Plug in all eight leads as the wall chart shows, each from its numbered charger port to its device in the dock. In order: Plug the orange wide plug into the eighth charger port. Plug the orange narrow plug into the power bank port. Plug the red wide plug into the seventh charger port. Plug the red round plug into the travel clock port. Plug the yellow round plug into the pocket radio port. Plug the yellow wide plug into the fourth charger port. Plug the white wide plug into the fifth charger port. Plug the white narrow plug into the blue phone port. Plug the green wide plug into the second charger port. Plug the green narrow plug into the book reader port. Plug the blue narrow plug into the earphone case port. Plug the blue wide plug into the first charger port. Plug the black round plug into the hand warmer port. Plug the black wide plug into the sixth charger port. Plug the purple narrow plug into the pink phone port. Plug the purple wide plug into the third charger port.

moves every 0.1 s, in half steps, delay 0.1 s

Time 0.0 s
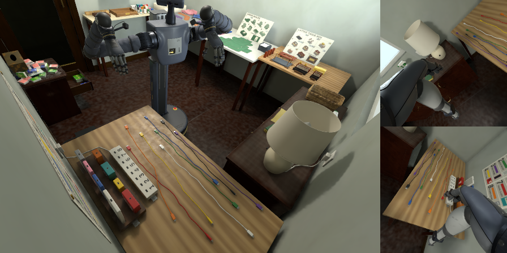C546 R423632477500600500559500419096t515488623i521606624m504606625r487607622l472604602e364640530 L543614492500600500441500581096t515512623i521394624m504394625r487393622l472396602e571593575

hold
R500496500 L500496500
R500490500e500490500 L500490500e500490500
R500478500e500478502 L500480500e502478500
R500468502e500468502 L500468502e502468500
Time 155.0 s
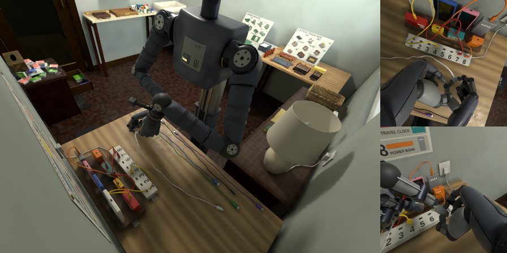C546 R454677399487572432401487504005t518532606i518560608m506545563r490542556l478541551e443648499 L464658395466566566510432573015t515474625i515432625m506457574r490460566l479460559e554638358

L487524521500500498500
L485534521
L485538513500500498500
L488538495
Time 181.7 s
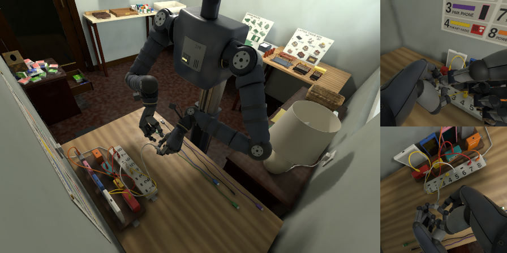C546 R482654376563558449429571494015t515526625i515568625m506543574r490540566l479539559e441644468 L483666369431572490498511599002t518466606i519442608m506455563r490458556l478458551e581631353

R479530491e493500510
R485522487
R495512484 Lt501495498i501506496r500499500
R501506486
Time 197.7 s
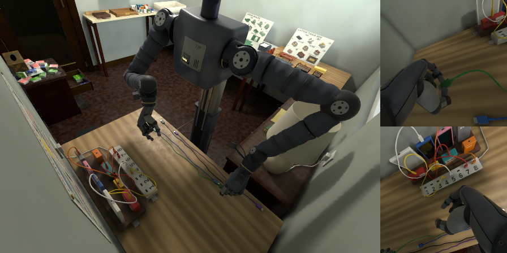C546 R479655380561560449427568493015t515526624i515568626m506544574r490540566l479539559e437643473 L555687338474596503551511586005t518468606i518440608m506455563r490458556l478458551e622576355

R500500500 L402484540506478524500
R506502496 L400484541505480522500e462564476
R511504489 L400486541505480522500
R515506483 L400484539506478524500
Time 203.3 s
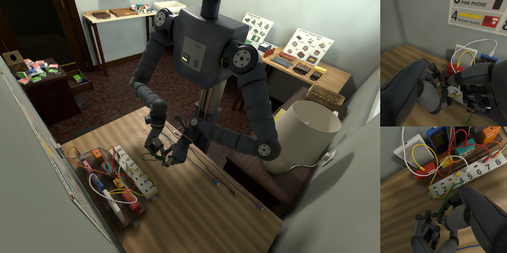C546 R487672364555562444422562491000t515535624i517554626m507544563r490542557l478541551e448646464 L490676362431572490498512599009t518470606i518438608m506455563r490458556l478458551e585624349

Lt499504500m500502507r500501504l501502505
Li499496500m500501507r500501507l500501504
Lm500500506
Lm500499504r500500504l500500502
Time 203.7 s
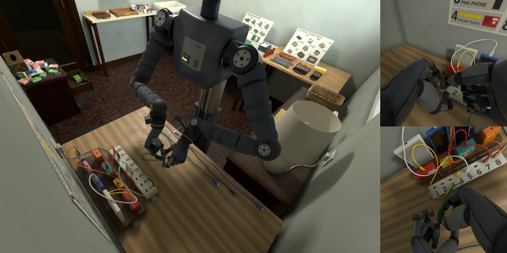C546 R487672364555562444422562491000t515535624i517554626m507545563r490542556l478542551e448646464 L490676362431572490498512599017t517476607i517430608m506457569r490459561l478460555e585624349

Lm500499503
R498498500 L502500500r500500502
R486496507 L512506499m500500501l500500502
R475492512500498502500 L522510497e514490495
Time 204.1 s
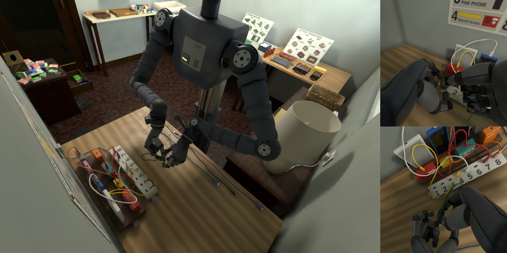C546 R487672364555562445422562491000t515535624i517554626m507545563r490542556l478542551e448646464 L490676362431572490498512599018t517476607i517430608m506456574r490460565l478460557e585624349

R474496506499490510500 L529512486498502498500e522482495
R482504495497482518500 L528510474496502498500l501500501e525474490
R485510487496478524500 L524508462494504496500
R485512485496478526500 L515502453490508497500l501501501
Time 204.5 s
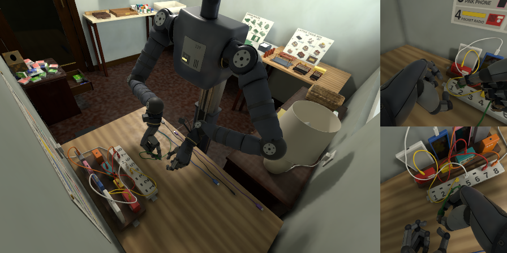C546 R482672365555565448418556485000t515535624i517554626m507545563r490542556l478542551e444644465 L495679360432572489498513599018t517476607i517430608m506456574r490460566l478460559e589621348

R483512483496476526500 L511500449488508497500
R481516483496476526500e477480485 L511500449488508495500
R481516481496476526500 L509500451490508495500
R483516481496476526500 L509498449490508497500
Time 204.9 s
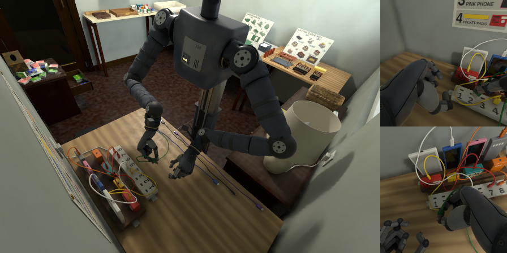C546 R479675362550574454413539469000t515535624i517554626m507545563r490542556l478542551e439641462 L498679349434574487504521598018t517476607i517430608m506456574r490460566l479461560e594614346

R485516481496476526500 L509498447490506497500
R483516479496476526500 L511498449490506495500
R476522473496476526500 L509500451490506495500
R468530468496476526500 L509500455490506497500
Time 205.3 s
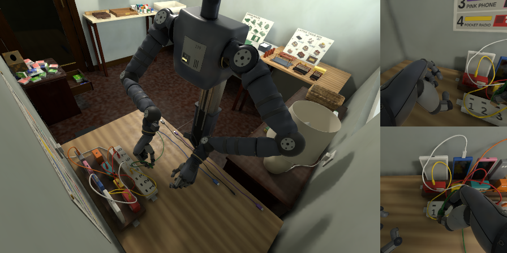C546 R475679358542582460415521452000t515535624i517554626m507545563r490542556l478542551e437637459 L500679338435575485510528595018t517476607i517430608m506456574r490460566l479461560e597609345

R464536466496478524500e493482480 L508500461490506499500
R466538466495478522500e495484480 L506500468492506499500
R474542474495484518500e503494486 L504498476494504498500
R485546485497490512500 L503498482498502498500
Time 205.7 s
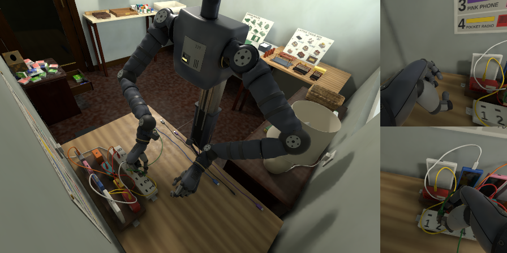C546 R467687350533587464422504438000t515535624i517554626m507545563r490542556l478542551e435634455 L502679330436575483515534593018t517476607i517430608m506456574r490460566l479461560e599606345

R494550494498494506500
R498546500 L502500498
R500528500498500502500
hold
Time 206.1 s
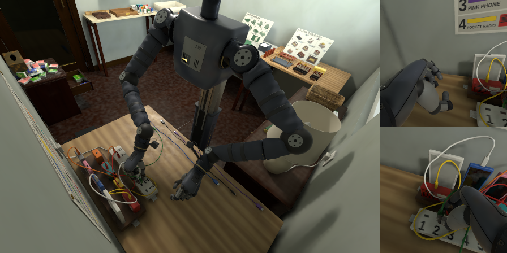C546 R465697348530589465426499433000t515535624i517554626m507545563r490542556l478542551e438635454 L502679327437575483517535592018t517476607i517430608m506456574r490460566l479461560e600605344

L500500500498500500500
R500500502
hold
hold
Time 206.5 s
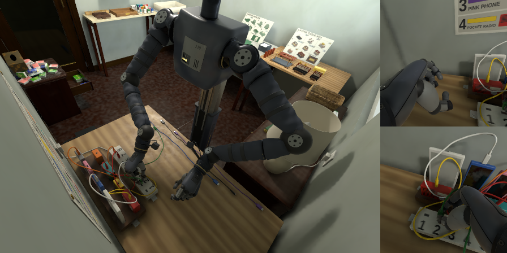C546 R465698348529589464425498433000t515535624i517554626m507545563r490542556l478542551e439636454 L503679327437575482517536592018t517476607i517430608m506456574r490460566l479461560e600605344

hold
R500502502496502500500
R500506502492504501500
R500506502492504501500
